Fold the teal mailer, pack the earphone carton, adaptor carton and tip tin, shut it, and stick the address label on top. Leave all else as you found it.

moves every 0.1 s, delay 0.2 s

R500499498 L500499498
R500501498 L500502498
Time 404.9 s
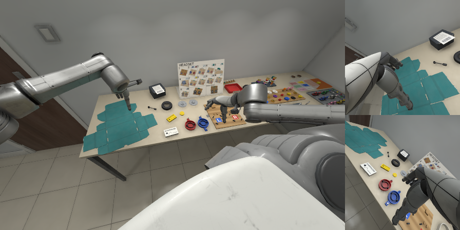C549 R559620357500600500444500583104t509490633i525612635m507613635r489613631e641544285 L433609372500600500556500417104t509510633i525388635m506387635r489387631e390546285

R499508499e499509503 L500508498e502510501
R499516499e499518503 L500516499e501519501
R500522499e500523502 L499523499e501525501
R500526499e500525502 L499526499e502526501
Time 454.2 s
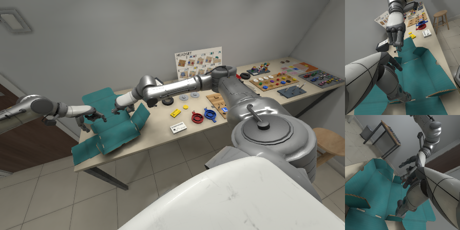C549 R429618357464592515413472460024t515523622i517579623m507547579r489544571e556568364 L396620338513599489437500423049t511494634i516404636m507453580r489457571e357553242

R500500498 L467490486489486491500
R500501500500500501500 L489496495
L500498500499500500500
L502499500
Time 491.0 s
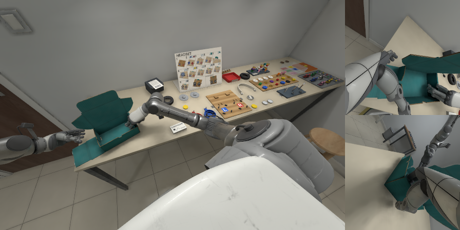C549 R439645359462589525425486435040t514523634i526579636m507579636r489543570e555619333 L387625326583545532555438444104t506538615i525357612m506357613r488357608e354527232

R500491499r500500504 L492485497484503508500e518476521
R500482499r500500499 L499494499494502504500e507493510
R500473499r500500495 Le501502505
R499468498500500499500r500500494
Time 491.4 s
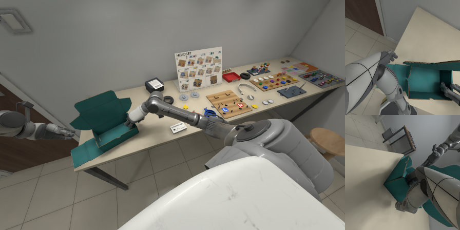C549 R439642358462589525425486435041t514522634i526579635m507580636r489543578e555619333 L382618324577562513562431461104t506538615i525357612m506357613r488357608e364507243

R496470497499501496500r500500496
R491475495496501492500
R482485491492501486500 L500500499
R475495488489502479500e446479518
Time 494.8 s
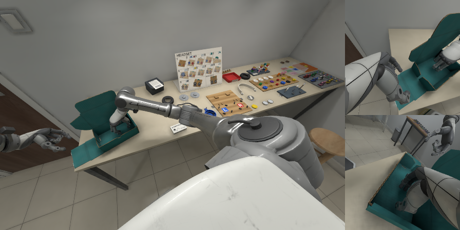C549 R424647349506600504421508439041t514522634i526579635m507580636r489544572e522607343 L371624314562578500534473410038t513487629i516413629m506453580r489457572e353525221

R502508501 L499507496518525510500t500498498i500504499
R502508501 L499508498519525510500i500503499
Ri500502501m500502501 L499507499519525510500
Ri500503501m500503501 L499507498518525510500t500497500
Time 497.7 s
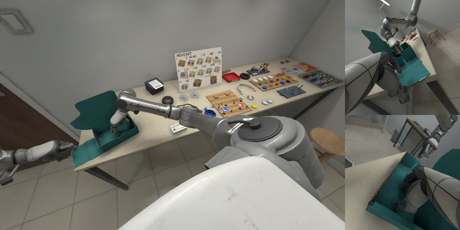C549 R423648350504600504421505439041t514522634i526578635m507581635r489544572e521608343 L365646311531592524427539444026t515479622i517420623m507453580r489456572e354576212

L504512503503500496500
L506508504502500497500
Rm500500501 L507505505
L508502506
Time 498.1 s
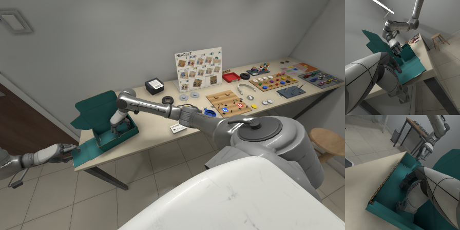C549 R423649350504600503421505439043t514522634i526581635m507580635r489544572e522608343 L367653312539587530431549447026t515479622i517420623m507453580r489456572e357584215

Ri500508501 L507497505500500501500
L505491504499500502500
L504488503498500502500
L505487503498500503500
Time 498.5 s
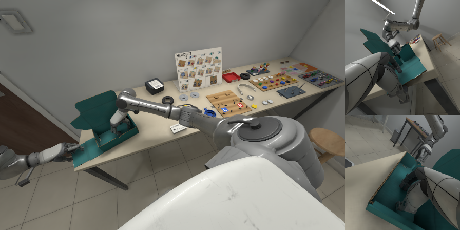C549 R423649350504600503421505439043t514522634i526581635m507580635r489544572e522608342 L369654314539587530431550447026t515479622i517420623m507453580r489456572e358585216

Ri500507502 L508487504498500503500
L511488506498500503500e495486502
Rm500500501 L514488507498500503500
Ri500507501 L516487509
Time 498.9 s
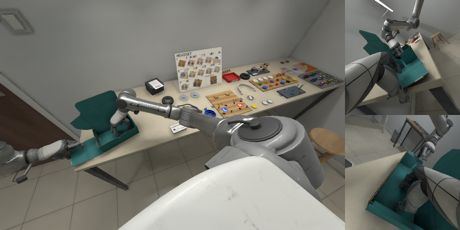C549 R423649350504600503421505439042t514522634i525581635m507580635r489544572e522608343 L371649315536589528429545446026t515479622i517420623m507453580r489456572e356581215

L518484510500500499500
L520481509502500497500t501495499
Ri500507501 L521477510502500497500t501494499
L521474511501500498500
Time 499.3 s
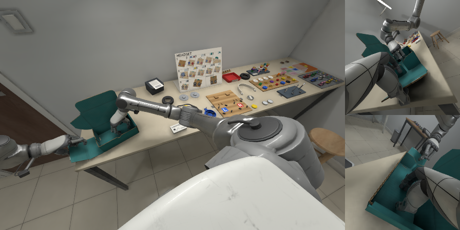C549 R423648350504600503421505439042t514522634i525580636m507579636r489544572e522608343 L377643319534590526428543445030t514483623i517420623m507453580r489456572e355576216

Rm500501500 L522475513t501495500e497487508
L523478515500500500500t501496500
Ri500506500 L525481518499500501500
L527485519
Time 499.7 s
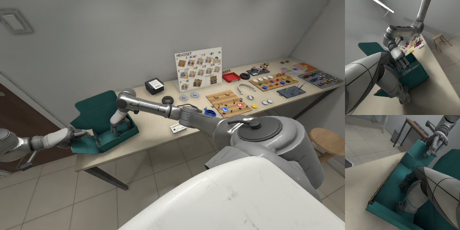C549 R423648350504600503421505439042t514522634i525580636m507580636r489544572e522608343 L386632323536589528430546446026t515479622i517420623m507453580r489456572e353571216

L528489520e503496521
Ri501505501 L528493521502500499500r500501499e504499520
L517492513t501493499
L500489499t503486499
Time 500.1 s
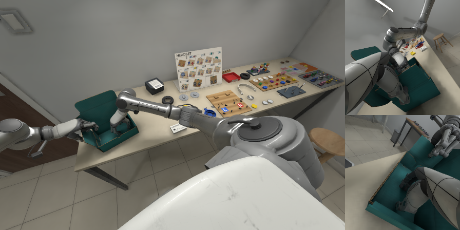C549 R423648350504600503421505439042t514522634i525581635m507580635r489544572e522608342 L397627331535590527429544445029t514482623i517420623m507453580r489456572e353568223

L487485489500500500500t503482498r500502499
Ri501509502m501504501 L480484483498500502500t503484497
Ri501509502 L474486479496500505500r500500501
Ri501510502m501504501 L470488475494500508500r500499500e494474484
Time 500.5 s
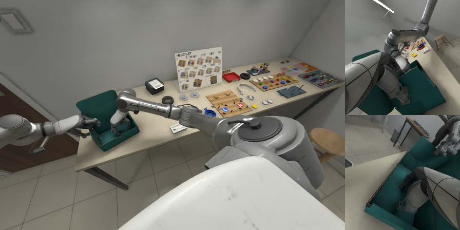C549 R423648350504600503421505439040t514522634i525578635m507578635r489544572e522608342 L398622331535589528429545446025t515477622i517420623m507453580r489457571e353565223

Rm500504501 L467490470492500510500t500500501r500499500e494468482
L464491468490500512500t499505501
Ri501510502 L463494466489500513500t499507502
Ri501511502 L462495466490500513500t499507501
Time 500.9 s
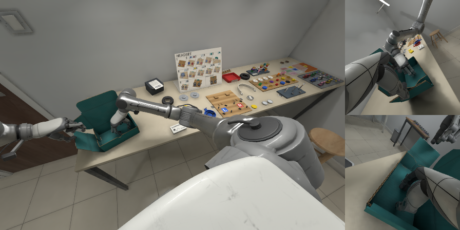C549 R423649350504600503421506439041t514522634i526578635m507579635r489544572e522608342 L384617320525595520425532442018t516471620i517420623m507453580r489457571e350554215

L464499467491500512500e500480484
L467503470491500511500
Ri501512501 L476505478493500508500
L489503490
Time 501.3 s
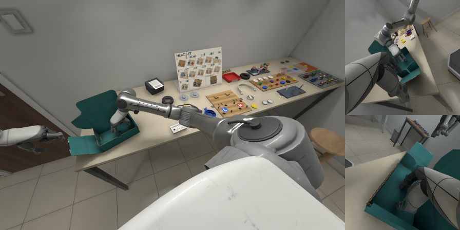C549 R423648350504600503421506439041t514522634i525578635m507580635r489544572e522608343 L367615305507600507421510439025t515478622i517420623m507453580r489457571e349543206

Ri501513501
Rm499502501
hold
Ri501514502 Lt500501501i500498502m500500501
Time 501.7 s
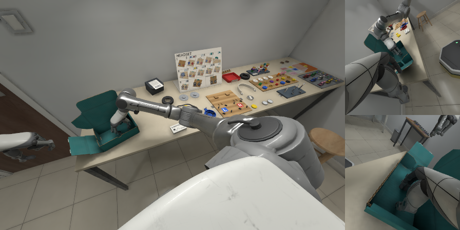C549 R423649350504600503421506439041t514522634i525578635m507580635r489544572e522608343 L361617299500600501421501439026t515479622i517420623m507453580r489457571e349541203

Rm500501502 Lt499505506i501491508m499499512
Lt496516512i504480512m498489534
Ri502515501 Lt495526510i504474508m499459549
Rm500501501 Lt496523504i507480503m501444540
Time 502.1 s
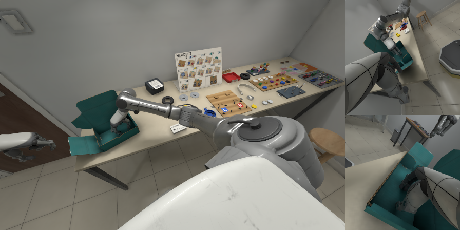C549 R423649350504600503421506439041t514522634i525578636m506580636r489544572e521608343 L361617299500600500421500439033t514482626i517413630m506453588r489457571e349541203

Li506491500m502455518
Ri502515501 Li504497500m502477503
Rm500501501 Lt500503500m500487500
Lt500502500
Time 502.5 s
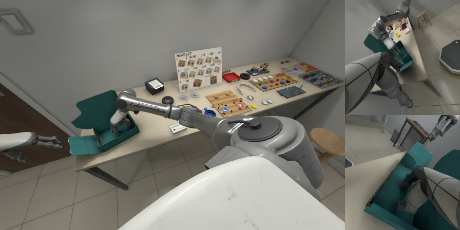C549 R423649350504600504421505439042t514522634i525580636m507580636r489544572e522608343 L361617299500600500421500439098t509507634i525388635m507398636r489457571e349541203

Lt500502500m500495500
Ri502511501 L501510502500501500500t501494501i500502500m500506500
L501528505501501498500t501490501i500505500m500510500
L502538506503501495500t502489501i500507500m500511500
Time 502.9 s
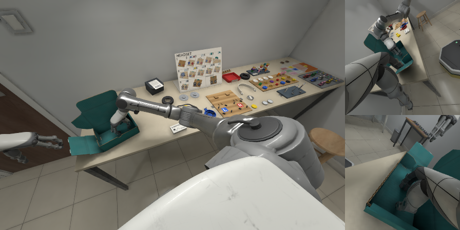C549 R423648350504600503421505439043t514522634i526581636m507580636r489544572e522608343 L361617299500600501421501439104t509510633i525389635m507388636r489457571e349541203

Ri502510501 L502535505506501493500i501505498m500510499e501527506
Ri501510501m500501500 L507522505508500491500m500510500e501522504
L513505509509500489500t500498498i500504499m500510500
Ri501510501m500501500 L519497513510500487500t501495499i500504499
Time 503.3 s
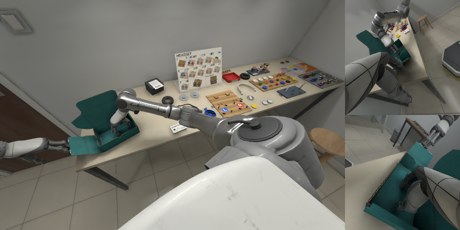C549 R423648350504600503421505439042t514522634i526581636m507580636r489544572e522608342 L362631301509599507420511440079t511497635i526400636m506404635r489457571e349551206

L524496517510500486500t501491500i500505500m500505500
Ri501510501 L527499519510500486500t502490500i500505500
Ri502509501 L529504520510500486500t501495500i500506500
L530507522510500486500t501496500e511544509
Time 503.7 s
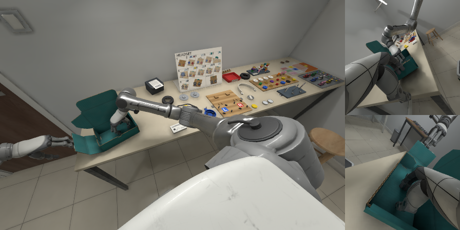C549 R423648350504600503421505439043t514522634i526581636m507580635r489544572e522608343 L370629308528593522425536444064t512491634i525408635m506413635r489457571e350559206

L530508522511501486500i500501500m500502500e516552510
Ri501508501 L529507520510500486500t500491499i500503500m500505499r500500498e519553510
Rm500499500 L528504519509500487500t500499500i501500500m500499500r500500501e521549510
Ri501507501 L525502518507500492500r500500501
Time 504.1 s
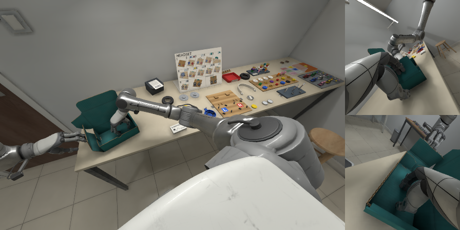C549 R423649350504600503421505439043t514522634i526581636m507580635r489544572e522608342 L383632318547580536435559452055t513485634i525413635m506415635r489457571e354577209

L521500515
L519498513498500503500
Ri501507501 L518499513494500508500
Ri501507501 L517502513491500511500i500498501
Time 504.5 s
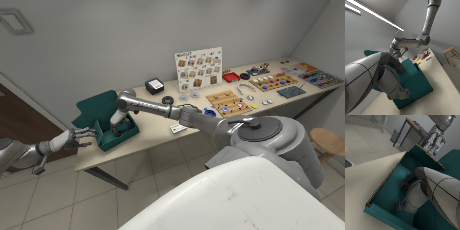C549 R423649350504600503421505439042t514522634i526581635m507580635r489544572e522608342 L393632325555573541441568457054t513484634i526414635m506414635r489456571e361591213

L516504512490500514500i499500500e490471519
Ri501506501 L513505509489500515500m501499501e490467521
L510506506489499515500i500501500m501499501e492467522
Rm499500500 L506506504490499514500
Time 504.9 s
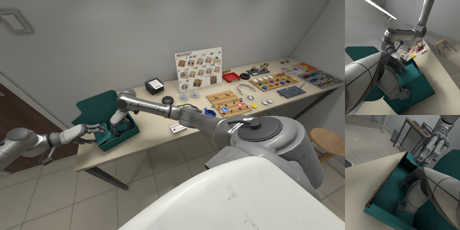C549 R423648350504600503421505439042t514522634i526581635m507580635r489544572e522608342 L399634330541586531431551449055t513485634i526413635m506414635r489456572e358583219

L504506503492500512500
L503505502494500508500
Lt500498500
Ri501505501
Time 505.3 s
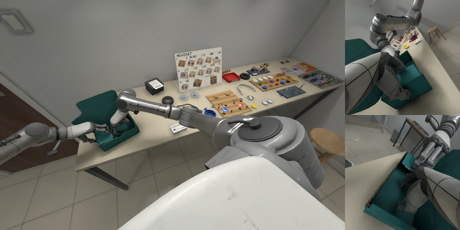C549 R423649350504600503421505439042t514522634i526581635m506579635r489544572e521608342 L400637331524595518424530443057t513486634i526413636m507413635r489456572e355570227

Rm501500500 Lt500497500m499500501
Lm499500500
Rm501501500 L501504500501500503500t500499500i500504500m500504500
L502509499503500508500i500505500m500501500
Ri501504502 L502511498504499513500i500505500
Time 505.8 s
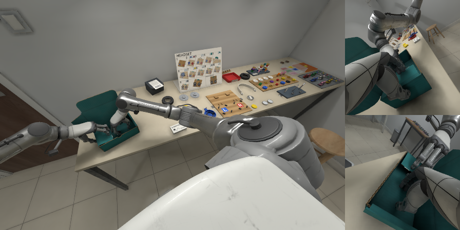C549 R423649350504600503421505439042t514522634i526581635m507579635r489544572e522608342 L401637331522596517423528442057t513486634i526414636m507413636r489456572e355568228

L502510498505499517500t501491499i499502499m500503499r500500499
L502508497505498518500t500492500i499502500r500500498
L503507497505498517500t500492500i500503500m500505499r500500497
L503507498505498517500t500495500i500504500m500504500
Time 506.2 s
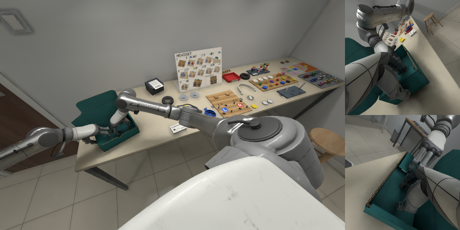C549 R423648350504600503421505439042t514522634i526580636m507580635r489544572e521608342 L400642330505597522420517443051t513484634i526418635m507415636r489456571e354564229

L502508498504497517500t500494499i500505499m500504499e504526493
Ri501504500 L500507499503496515500t500493499i500504500m500504500e505524496
L499506499502496512500t500493499i500504500m500504500
L498505499500497508500t499493499i500504500m500503500r500499499
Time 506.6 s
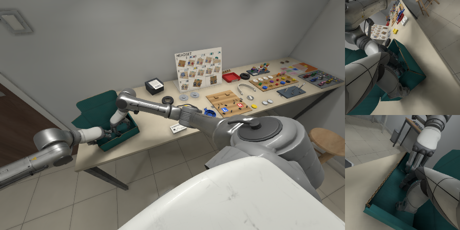C549 R423648350504600503421505439042t514522634i526580636m507580635r489544572e521608343 L400644329480594528420500441041t514478634i525421635m507420635r489456569e354568227

L498504499499498505500t499492499i500505499m500504499
Rm500499500 L498502500500499502500t499491499i500506499m500504499r500500499
L498500499501500499500t499491498i499507499m500505499r500500499
Ri500503501 L498499498503502496500t499490498i499507499m500504499
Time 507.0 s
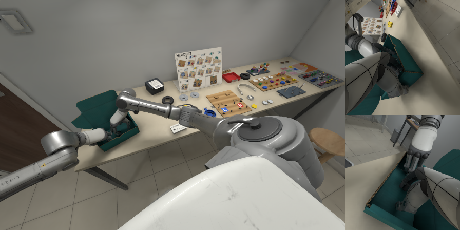C549 R423649350504600503421505439042t514522634i526580635m507580635r489544572e521608342 L399646329467590528423491437032t515473633i525425635m507425634r489456568e356574226

L498499498504504494500t498490498i499508499m500504500r500500499
Rm499500501 L498498498505504493500t498489497i500508498m500504499r500500499
L498498498506504493500t498488497i499508498m500504499
Ri501503502 L498498497506504493500t498486497i499510498m500505499
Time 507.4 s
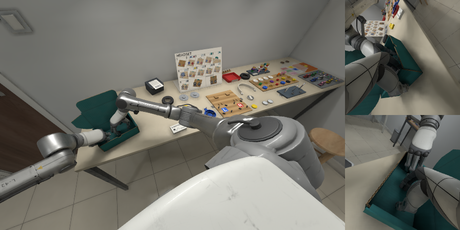C549 R423649350504600503421505439042t514522634i525580635m507579635r489544572e521608342 L398645328472591532421497439023t515469633i525429635m507430633r489456567e355573223

L498498497505504493500t498486497m500505499r500500499
L499498497505505493500t498485495i499512497m499507498
Ri501503501 L499498497505505493500t498483494i499513496m499509497
L499498498505504493500t497482494i498514496r500499499
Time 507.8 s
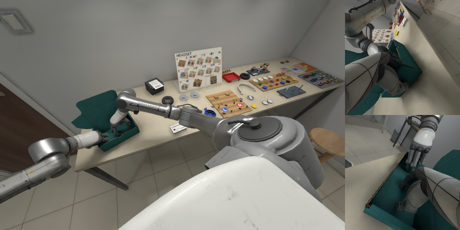C549 R423648350504600503421505439041t514522634i525580636m506579636r489544572e522608342 L398645327484590541418511444019t516466633i525430635m507432634r489456566e354571218

Rm501501500 L499497497505504493500t497481494i498514496m500510497
L499497497504504493500t497480494i498515496m500510496
L498497498504503494500t497479493i498516495m500512495r500500499
Ri500503500 L498497498503502496500t497478492i497517494m499513494
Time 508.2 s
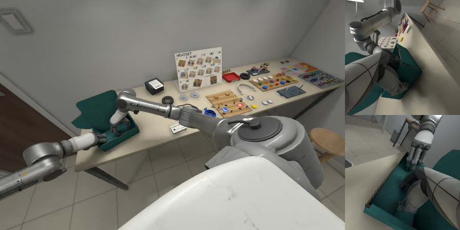C549 R423648350504600503421505439042t514522634i526580636m506579636r489544572e522608342 L397644327497587549416524451017t516465633i526431636m507433635r489455565e352563219

Lt497477491i497518493m499514493
Ri500502500m500500499 Lt497477491i497517494m499514493r500500499
Lt496477491m499513494
Lt496476490m499511495
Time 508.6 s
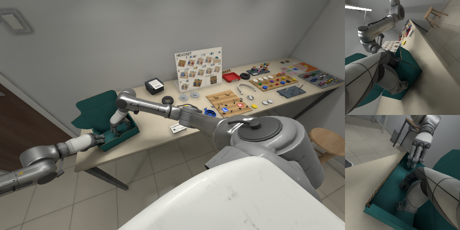C549 R423648350504600503421505439042t514522634i526580635m507580635r489544572e522608342 L396644326503585553416531455010t517462633i526435635m507436634r489455564e351555224

Lt496475489i498511496m499512495
Rm500500501 L504497501498499503500t496473488i498512495m499513494r500499499
L506498502494496509500t495478491i498510497m499511495r500499498e502537480
L504500501492494511500t493483494i499506499m499507497e505548477
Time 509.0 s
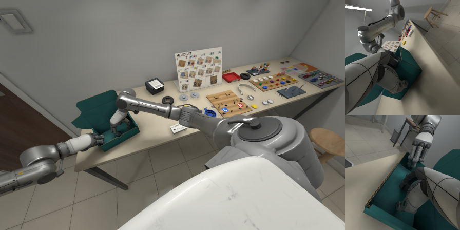C549 R423649350504600503421505439042t514522634i526580635m507580635r489544572e522608342 L396644326503585552416531455005t517460633i525439634m507439633r489455563e352555224

Ri500503502 L501503500495495507500t493485495i500504499m500505498e505531489
L501506500498497503500t493487496i500504499m500505498r500499499
L501509500t494488496i500503499m500504498
Ri501503501m500501500 L500511500499499501500t494489496i499502499
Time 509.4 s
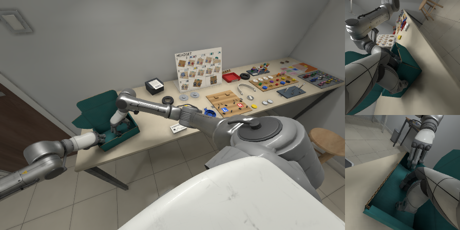C549 R423649350504600503421505439041t514522634i525579635m507579635r489544572e522608343 L397645327490589545417517448005t517461633i525440635m507440633r489454561e353569218

L501513500t494490496m499503498
L501513500498499501500t494491497
Ri501504501 Lt501490498i499504499m500502500
Lt501490498
